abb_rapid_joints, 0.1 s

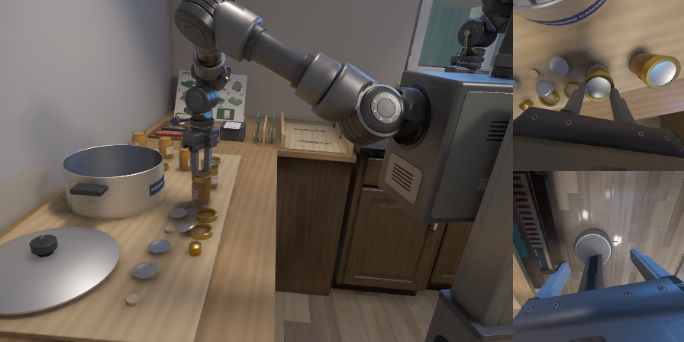R joints 140 28 -97 131 -71 43 -162, 352 -160 337, 0 0 -100, 0 -100 0, 110. L joints -29 123 -1 104 -50 19 -12, 404 584 125, 1 0 -100, 75 -66 0, 44. Torso joints 747. Base. Camera -547 598 508, 91 -17 -37, -16 -99 7
T_ROB_R: MoveAbsJ [139.5,27.8,-97.1,131.2,-70.7,43.2,-161.6], vmax, fine, tool0;
T_ROB_R: g_MoveTo 110.0;
T_ROB_L: MoveAbsJ [-28.9,122.6,-1.4,103.9,-50.2,19.4,-11.8], vmax, fine, tool0;
T_ROB_L: g_MoveTo 43.9;
Set_torso [747.1];
Set_base [0.0,0.0,0.0];

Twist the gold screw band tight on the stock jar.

T_ROB_L: MoveAbsJ [-29.9,122.3,-1.0,103.6,-50.0,19.2,-9.9], vmax, fine, tool0;
